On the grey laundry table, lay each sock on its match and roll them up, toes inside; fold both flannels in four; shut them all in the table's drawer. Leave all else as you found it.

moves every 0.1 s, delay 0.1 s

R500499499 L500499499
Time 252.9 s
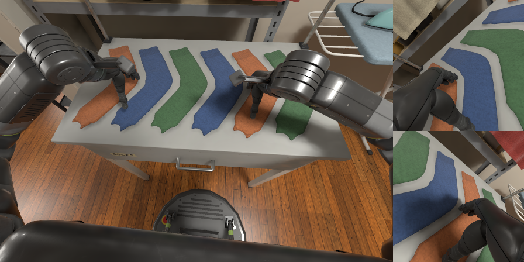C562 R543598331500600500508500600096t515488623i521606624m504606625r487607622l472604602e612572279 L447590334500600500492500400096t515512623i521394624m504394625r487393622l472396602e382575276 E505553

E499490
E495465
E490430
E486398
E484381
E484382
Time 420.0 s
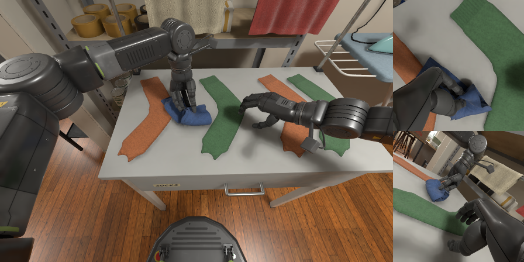C554 R543595332465589529431455557048t515516625i521578625m504578625r488578622l472580610e631533259 L497597344526575439529433431002t515465625i521448626m506447626r487451622l472449609e429545307 E500546

L497495504520500508500t500516500i501480499m498483499r500482500l500478500
L497495506520500508500t500520501i500480499m499485499r501489499l501485499
L496494506520500508500t500511500i500490500m500490500r501491499l502493499
L497494506520500508500t500503500i500498500m500496500l501496499
L497494505520500508500e501485498
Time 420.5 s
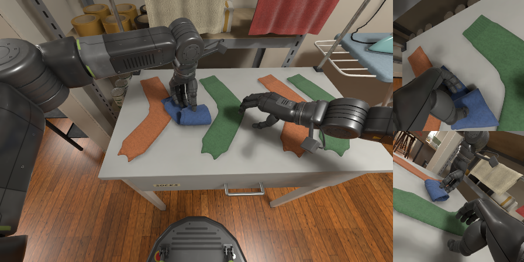C554 R543595332465589529431455557048t515516625i521578625m504578625r488578622l472580610e631533259 L495596348514593466536464414041t515481624i521425625m504426625r487428622l472425610e426539306 E500546

L498495503520500508500l500499500e505486499
L498494500520500508500t500499500e505487499
L499492499519500508500e506488499
L499487499518500507500
L499485500513500505500
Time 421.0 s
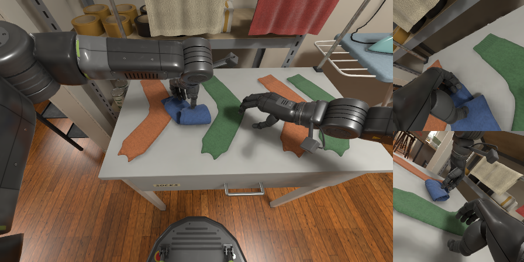C554 R543595332465589529431455557048t515516625i521578625m504578625r488578622l472580610e631533259 L494593350500600498539498408039t515480624i521426625m504426625r487426621l472424609e427533305 E500546

L499487500
L499488500
L499489500
L499491499
hold
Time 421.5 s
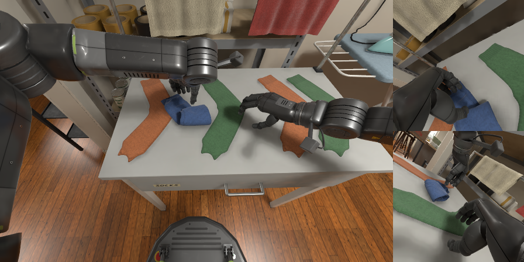C554 R543595332465589529431455557048t515516625i521578625m504578625r488578622l472580610e631533259 L494588351497600507539507408039t515480624i521426625m504426625r487426621l472424609e429529305 E500546

hold
hold
L501500492501502500500t500502500i500498500m500498500r500498500l500498500
L503500484503504501500
L506499476506506501500r500498500
L507499474507507502500e502494499
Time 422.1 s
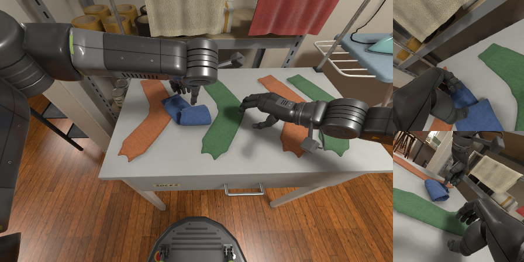C554 R543595332465589529431455557048t515516625i521578625m504578625r488578622l472580610e631533259 L494588349497600508536509407042t515481624i521424625m504425625r487424621l472422609e428528304 E500546

L507499474507508502500e503494499
L507500475507509502500e504494499
L506500476508509502500
L505501479508509502500
L504501483509510502500
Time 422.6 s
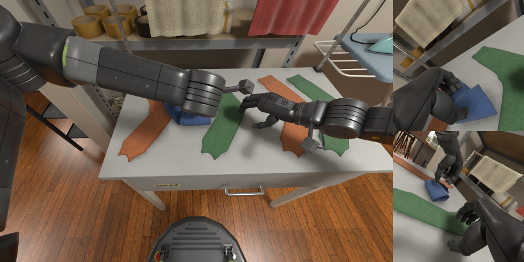C554 R543595332465589529431454557048t515516625i521578625m504578625r488578622l472580610e631533259 L498588338495598521523521405043t515482624i521424625m504424625r487424621l472422609e429526304 E500546

L503502487508510502500
L501505492507507501500
L500509496504504501500
L499517499
L499523501500501500500e504512504
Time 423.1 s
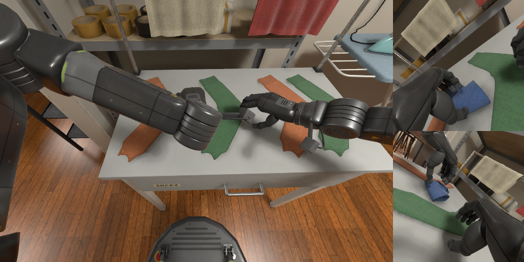C554 R543595332465589529431455557048t515516625i521578625m504578625r488578622l472580610e631533259 L500590333496594533510533406043t515482624i521424625m504424625r487424621l472422609e430526304 E500546

L498525502e503514504
L499521502e504512503
L499513501
hold
hold
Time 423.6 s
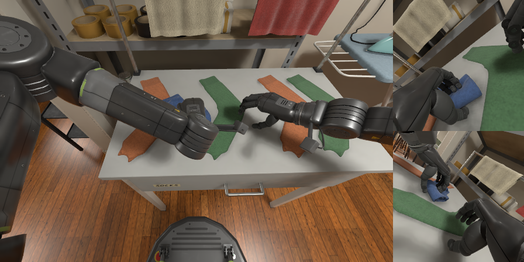C554 R542595332465589529431455557048t515516625i521578625m504578625r488578622l472580610e631534259 L500600334496594533509533406043t515482624i521424625m504424625r487423621l472422609e432532306 E500546

hold
L499499500t500497500i500502500m500503500r500503500l500502500
L499499501t500495500i500505500m500505500r500505500l500504500
L499498502r500505500l500504500
L499498502t500496500i500504500m500505500r500505500l500505500
L499498501t500496500i500504500m500505500r500505500l500505500
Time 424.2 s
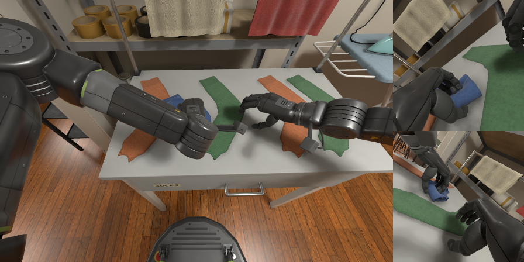C554 R543595332465589529431455557048t515516625i521578625m504578625r488578622l472580610e631534259 L500600335496594533509533406035t515477624i521428625m504428625r487428621l472425609e431532306 E500546

L499498501i500504500m500505500r500505500l500505500
L499498501t500496500i500504500m500505500r500505500l500505500
L499498502t500496500i500505500m500505500r500505500l500505500
L499499502t500496500i500505500m500505500r500505500l501506500
L499498502t500496500i500505500m500505500r500505500l501506500
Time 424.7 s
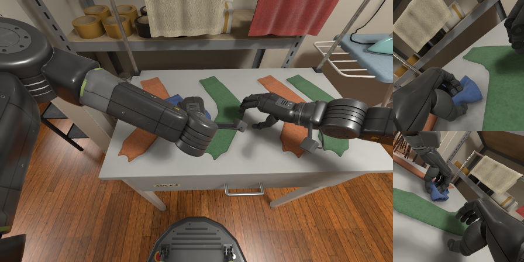C554 R543595332465589529431455557048t515516625i521578625m504578625r488578622l472580610e631534259 L499600336496594533510533406024t515473624i521433625m504435625r487435622l472433609e431532306 E500546

L499498501t500495500i500505500m500505500r500505500l500506500
L499498501t500495500i500506500m500506500r500506500l500506500
L499499501t500494500i500506500m500506500r500506500l500506500
L499499502t500493499i500507499m500507499r500506500l500506500
L499499502t500496499i500508499m500508499r500507499l500506500
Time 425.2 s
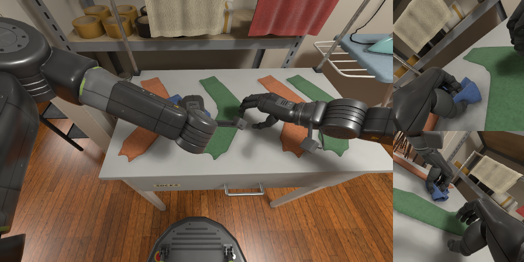C554 R543595332465589529431455557048t515516625i521578625m504578625r488578622l472580610e631534259 L499599337496594533509533406014t515470625i521439626m504441626r487443622l472443610e430532306 E500546

L498498502i500508499m501508499r501507499l500506500
L498498502i499508499m501508499r501507499
Li499508499m501509498
Li499508498
Lt500486497m500505497
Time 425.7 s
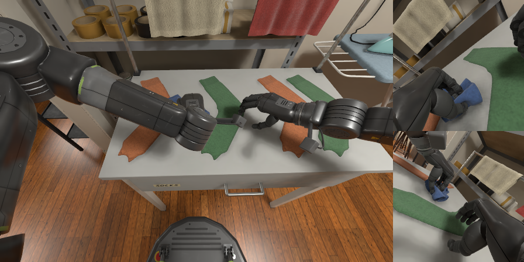C554 R543595332465589529431455557048t515516625i521578625m504578625r488578622l472580610e631534259 L499599338496594533509533406011t516473626i521445627m504447627r488451622l472451610e430532306 E500546

Lt501471491i499513495m500509495
Lt503459484i498519491m501512493
Lt504457481i498522490m502514493
hold
hold
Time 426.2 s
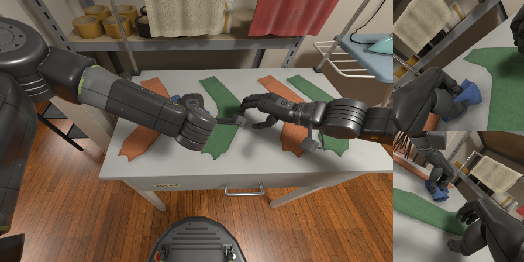C554 R543595332465589529431455557048t515516625i521578625m504578625r488578622l472580610e631534259 L499599338496594533509533406007t516470626i522447626m503448627r488451622l472451610e430532306 E500546

L501499496499500500500t504459481i498525489m504515492
L504497489496500500500
L507495483494500499500t504458481
L508494481492500499500e505495500
L507493484491499499500e503495500
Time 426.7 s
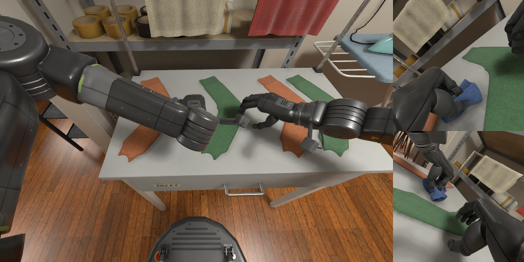C554 R543595332465589529431455557048t515516625i521578625m504578625r488578622l472580610e631534259 L501598335497596529509529405007t515470626i521447626m501448627r488452622l472451610e431531306 E500546

L505493490491499499500e501494499
L502492495490498498500
L501491499490498498500
L500492500489497498500
L500491500489497498500
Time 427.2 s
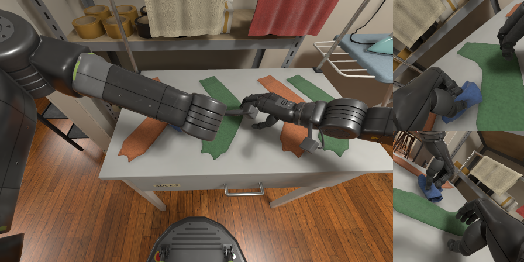C554 R542595332465589529431455557048t515516625i521578625m504578625r488578622l472580610e631534259 L503595330498599514512514402007t515470626i521447626m501449627r488452622l472451610e430529305 E500546

L499491500488496498500
L499491501487496498500
L499492501487496498500
L499493501487496498500
L498494502488495498500
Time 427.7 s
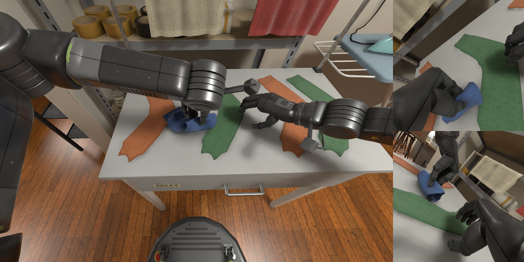C554 R543595332465589529431455557048t515516625i521578625m504578625r488578622l472580610e631534259 L504592330502600493518493402007t515470626i521447626m501449627r488452622l472451610e428529305 E500546

L498494503488493497500
L497495504488492496500
L496495505488492495500
L495496506488492495500e496503500
L494495508488493495500
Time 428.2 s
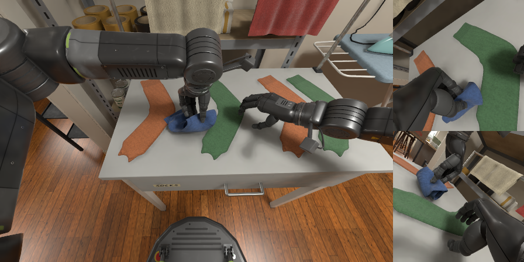C554 R543595332465589529431455557048t515516625i521578625m504578625r488578622l472580610e631534259 L503590331509596474527473408006t515470626i521447626m501449627r488452622l472451610e427532305 E500546

L494496510488492495500
L493496510488492496500t505457480
L493497510488492496500
L493498510489493496500
L493499510489492495500
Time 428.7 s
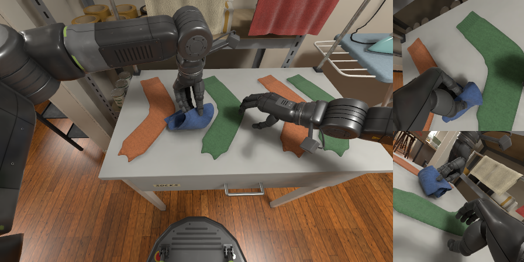C554 R543595332465589529431455557048t515516625i521578625m504578625r488578622l472580610e631533259 L501587335520588457536453419006t515469626i521447626m501449627r488452622l472451610e426534305 E500546

L493499510489492495500
L493499510490492495500
L493500509491492496500
L493502508492491496500
L493503508493490495500
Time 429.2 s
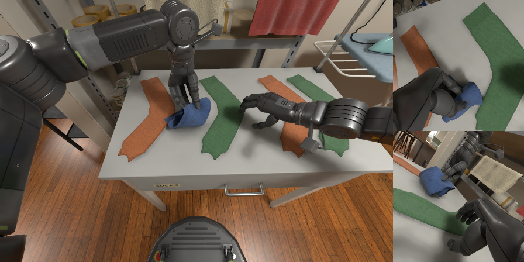C554 R543595332465589529431455557048t515516625i521578625m504578625r488578622l472580610e631533259 L498587340533578447541437434006t515469626i521448626m501449627r488452622l472451610e425538305 E500546

L492505508494490495500
L492506508494491495500
L493507507494491496500
L494507507495492496500
L494508506496493496500
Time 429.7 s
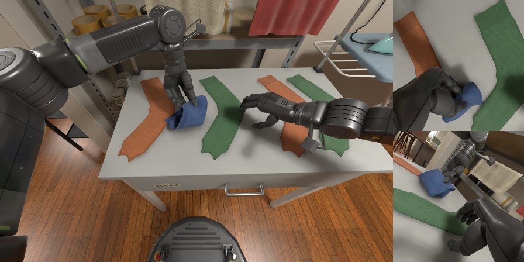C554 R543595332465589529431455557048t515516625i521578625m504578625r488578622l472580610e631533259 L496590344547569445545427448006t515469626i521448626m501449627r488452622l472451610e423542305 E500546

L494510506496494496500
L494512505497495497500
L494514505497496498500
L496511504498497498500
L498506501
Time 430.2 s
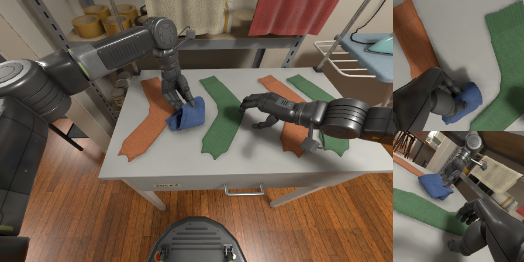C554 R543595332465589529431455557048t515516625i521578625m504578625r488578622l472580610e631533259 L494595347556563446545422457006t515469626i521448626m501449627r488452622l472451610e422547305 E500546

hold
hold
hold
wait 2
L499499499503500503500
L500498498505500505500e501491500
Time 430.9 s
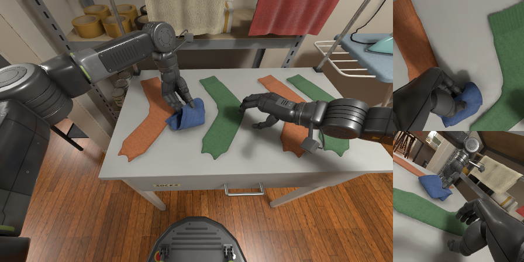C554 R543595332465589529431455557048t515516625i521578625m504578625r488578622l472580610e631533259 L494597347557561446545421458006t515469626i521448626m501449627r488452622l472451610e422549305 E500546

L501498498506500506500
L501498498506500506500
L500499498504500504500
Lt505458480
hold
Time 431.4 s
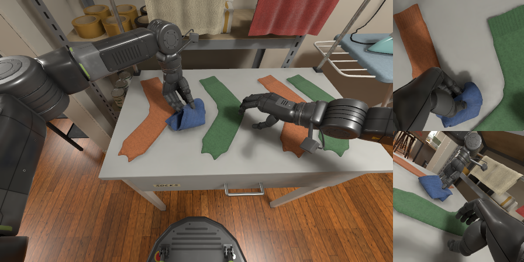C554 R543595332465589529431455557048t515516625i521578625m504578625r488578622l472580610e631533259 L494597347552571451551429452006t515469626i521447626m501449627r488452622l472451610e422545305 E500546

hold
hold
L500497499505500506500t505458481m504513493
L500495498511500512500t504467487i498516493m503509495r499496501l499495501
L499494499515500515500t501491496i500495500m502492498r499484502l498484501
L497495501515500515500t501510499i502482500m501480498r499475500l499476501
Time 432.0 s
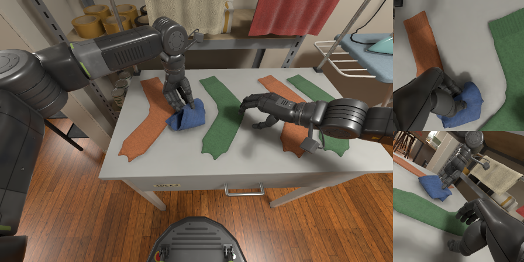C554 R543595332465589529431455557048t515516625i521578625m504578625r488578622l472580610e631533259 L494596347544579458558439446006t514468625i517446626m502447627r487449623l471448610e423543305 E500546

L496496503515500515500t500517499i504480499m501479498r500481499l501480499
L496496503515500516500t500519500i502481498m502482499r501491498
L496495502515500516500t500509500i501491499m501492500r501493499l502492499e514481500
L496494501515500515500t500502500i500498500l501495499
L497494501515500515500
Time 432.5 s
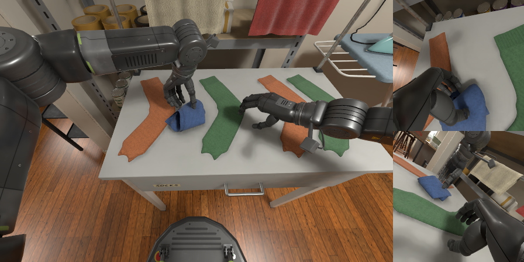C554 R543595332465589529431455557048t515516625i521578625m504578625r488578622l472580610e631533259 L491595350521596480570471435048t515485624i522422625m504422625r487425621l472422610e428535306 E500546

L498494500515500515500m500501500
L499490499515500516500t500499500
L499485499514500515500
L499482499509500510500
L498483500
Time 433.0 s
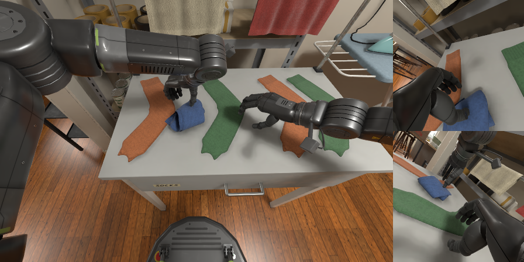C554 R543595332465589529431455557048t515516625i521578625m504578625r488578622l472580610e631533259 L490591351496600503573505432045t515484624i521423626m504423625r487422621l472421609e436528305 E500546

L498484500
L498486500
L499490499
hold
hold
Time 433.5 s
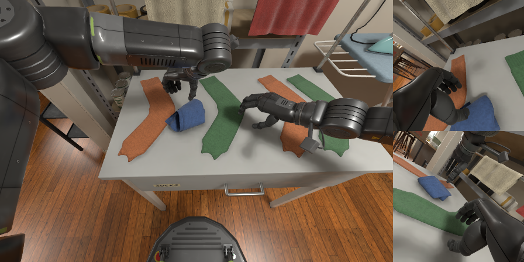C554 R543595332465589529431455557048t515516625i521578625m504578625r488578622l472580610e631533259 L489585351494600504573507432045t515483624i521423626m504423625r487422621l472421609e437524305 E500546

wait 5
R498495503499501499500t500504500i500497501m500496500r500496500l501498500 L498498497500502500500t500496500i500505500m500504500r500504500l500504500
R497491508499502498500t500505500i500495501m500495500r500495500l501497499 L496498494500505500500i500503500m500501500r500505500
R495487512498503498500t500505500i500495500m500495500r500495500 L495498492500507499500t501484497i500509498m500504499
R495486514498504498500t500504499i500498499m500499499l500497500 L495498491499508499500t500499500i500502500m500501500
R494485515498504497500t501511498i500495499m500497499 L495498490499509499500t500492498i500506499m500504499e486494496
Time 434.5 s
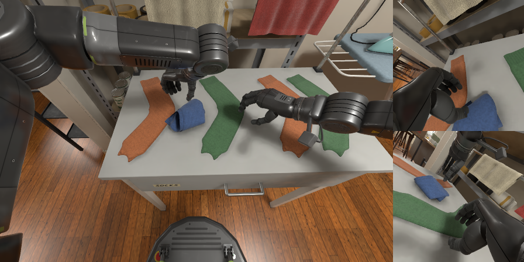C554 R542593335467590528432457559039t515520625i521574626m504574625r488574622l473577609e630531261 L488585350495600504569507428035t515477624i521428625m504426625r487427621l472425609e434524304 E500546

R493485516498505497500t500502500i500498500m500499500 L495498489499510500500t499505501i500497500m500501500
R492485517498505497500t500505499i500496500m500498500 L495498489499511500500i500497500
R492487518497505497500t500495501i500502501m500501501 L495498488499511499500
R490490519497505496500e487493519 L495498488499511499500
R489493520497505496500t500495501i500502500e486497521 L495498486499512499500
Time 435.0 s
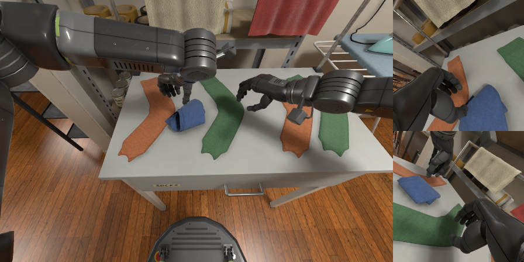C554 R539587343473593526435462566030t515526624i521570625m504572625r488573622l473575609e625526268 L487585345496600503556505417034t515477624i521428625m504428625r487427621l472425609e427522302 E500546

R488498520496505496500e483495523 L496498486499513499500
R486497521496504497500 L496498485499513499500
R483498522496504497500 L497499484498513499500
R481498522496504496500 L497499484498514499500
R480499523495505496500 L498498483499514499500
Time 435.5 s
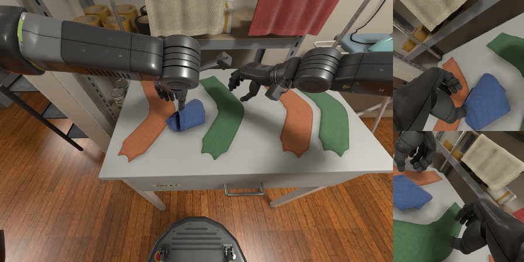C554 R534585353481596522438471573036t515522625i521572625m504573625r488573622l473575609e616522278 L485584338498600502538502408035t515478624i521428625m504428625r487427621l472425609e419521299 E500546

R478498522495505496500 L498499483499514499500
R477498522495505496500 L499499482499514499500
R476498522496504496500 L499500482499514499500e486500493
R476499522496504496500 L500501481500514500500e487500494
R476498521496505496500 L501501481501514500500e488500494
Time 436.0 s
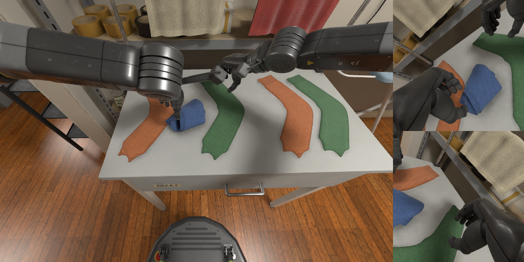C554 R524586364489598514442482580036t515522625i521572625m504573626r488573622l473575609e601518290 L485584330500600500515500401035t515478624i521428625m504428625r487427621l472425609e411522296 E500546

R476498520496505496500 L502502481500514500500e488502495
R477499519496504497500 L503503481500514500500
R478500519496503497500 L503503481500514500500
R479501518496503498500 L504504481501513500500
R480502517496503498500 L505504481501513499500
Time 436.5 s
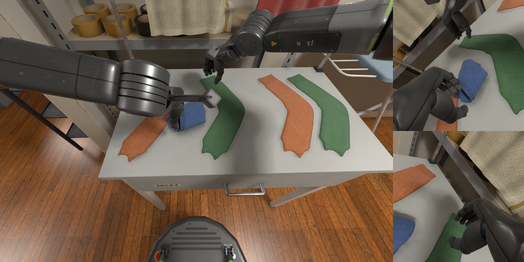C554 R513585373495600507447491584036t515522625i521572625m504573626r488573622l473575609e585518299 L487585321500600501492501400035t515478624i521428625m504428625r487427621l472425609e406522293 E500546

R480503516497502498500 L505505481500512500500
R481504515497502498500 L505505482500512500500
R481505514497502498500 L506505483500511500500
R482505513497503498500e472518510 L506505483500511499500
R483506511497502498500 L506505484501510500500
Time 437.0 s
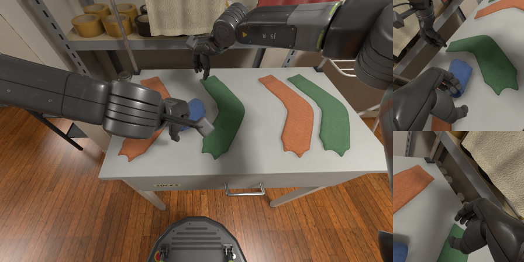C554 R503587381499600501450499587036t515522625i521572625m504573626r488573622l473575609e571524305 L489588313501600502472502404035t515478624i521428625m504428625r487427621l472425609e404524293 E500546

R484505510498502498500 L506505485501510500500e499501500
R486505510498502499500 L506504486500509500500
R487504509498502499500 L505503487500508500500
R489504507 L504503488500507500500
R493501504 L503502493
